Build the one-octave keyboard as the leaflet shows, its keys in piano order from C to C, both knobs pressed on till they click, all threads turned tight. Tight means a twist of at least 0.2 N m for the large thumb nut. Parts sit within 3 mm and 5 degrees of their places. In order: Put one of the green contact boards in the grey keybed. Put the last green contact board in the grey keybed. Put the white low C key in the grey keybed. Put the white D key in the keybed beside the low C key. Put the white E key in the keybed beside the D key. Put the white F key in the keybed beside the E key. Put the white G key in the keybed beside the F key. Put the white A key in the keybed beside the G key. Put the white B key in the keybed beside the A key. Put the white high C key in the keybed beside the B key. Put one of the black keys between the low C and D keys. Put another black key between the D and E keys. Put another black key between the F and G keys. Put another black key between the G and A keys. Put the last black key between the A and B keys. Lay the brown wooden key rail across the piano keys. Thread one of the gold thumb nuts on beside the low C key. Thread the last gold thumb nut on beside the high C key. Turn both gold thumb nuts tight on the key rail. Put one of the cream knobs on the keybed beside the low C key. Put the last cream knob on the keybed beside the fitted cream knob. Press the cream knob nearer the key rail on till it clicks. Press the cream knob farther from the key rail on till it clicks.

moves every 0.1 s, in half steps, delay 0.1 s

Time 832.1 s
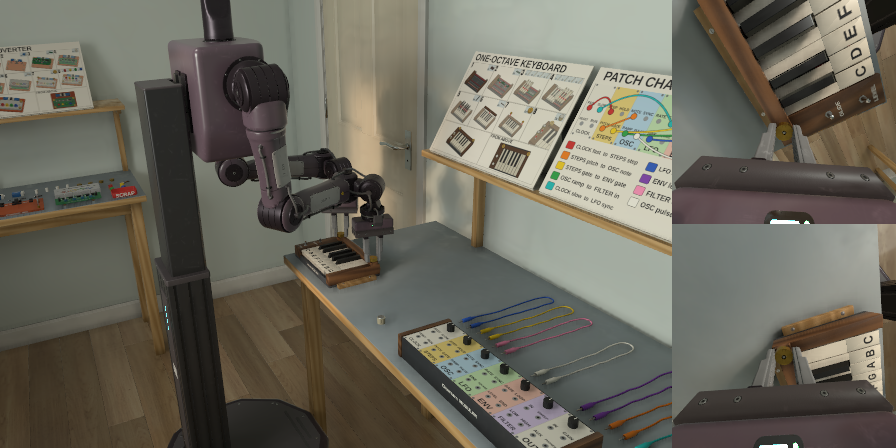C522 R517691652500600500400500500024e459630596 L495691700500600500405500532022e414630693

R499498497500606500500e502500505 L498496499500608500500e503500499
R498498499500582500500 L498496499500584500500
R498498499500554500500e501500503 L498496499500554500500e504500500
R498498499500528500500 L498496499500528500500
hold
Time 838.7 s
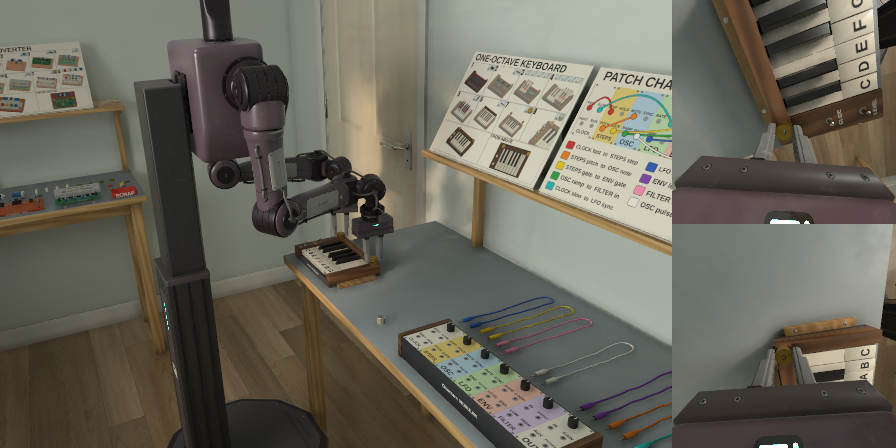C522 R517691652500600500405500469024e457631591 L494691700500600500400500502024e409631690

L500498500501510498500
hold
R498498499500500500500
hold
R498498499500504500500
R498498499500530500500
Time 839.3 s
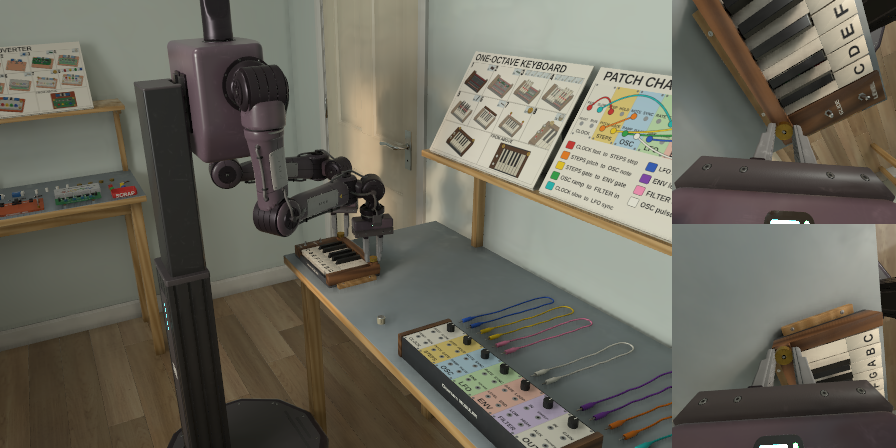C522 R517691652500600500402500481023e457631592 L494691700500600500401500515024e410631690

R498498499500554500500
R498500499500540500500
R498500499500514500500
hold
hold
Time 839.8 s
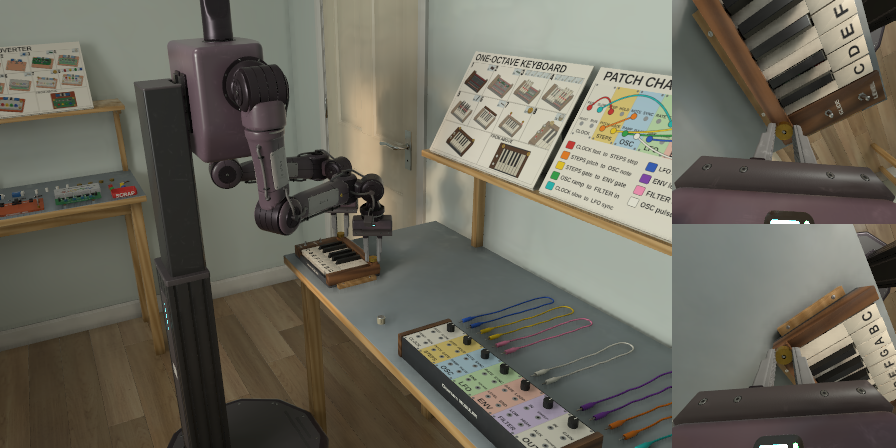C522 R517691652500600500400500507022e458631594 L494691700500600500401500515024e410631690

R498500499500502500511 L499498497500500500510
hold
hold
hold
L498500499
hold
